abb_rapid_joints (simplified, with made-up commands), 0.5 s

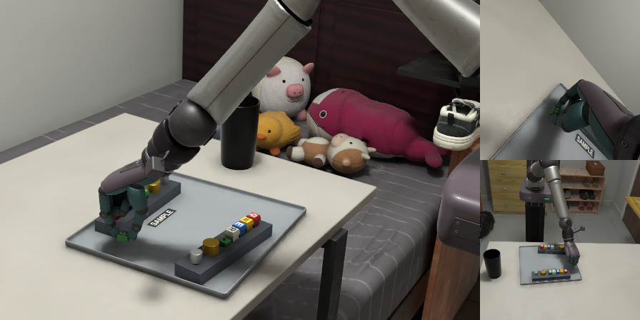R joints -16 60 9 83 84 -5 -90, 641 249 45, 1 0 -100, 93 37 1, 7, tips 15 30 125, 16 60 126, 6 44 71, -10 41 63, -21 39 57. Torso joints 812. Base. Camera -109 1058 675, 49 -77 -41, -83 -56 5
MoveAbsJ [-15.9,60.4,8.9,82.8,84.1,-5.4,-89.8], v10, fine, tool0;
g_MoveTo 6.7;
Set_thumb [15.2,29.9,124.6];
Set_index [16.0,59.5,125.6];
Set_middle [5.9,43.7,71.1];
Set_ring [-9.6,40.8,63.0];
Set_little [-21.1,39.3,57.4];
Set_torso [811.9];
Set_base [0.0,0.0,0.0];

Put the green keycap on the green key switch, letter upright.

MoveAbsJ [-9.0,58.7,6.1,83.9,63.0,25.4,-105.7], v100, fine, tool0;
g_MoveTo 0.0;
Set_thumb [15.2,33.5,123.8];
Set_index [16.5,55.9,124.5];
Set_middle [5.8,43.6,70.8];
Set_ring [-9.7,40.4,63.2];
Set_little [-20.9,39.3,57.9];
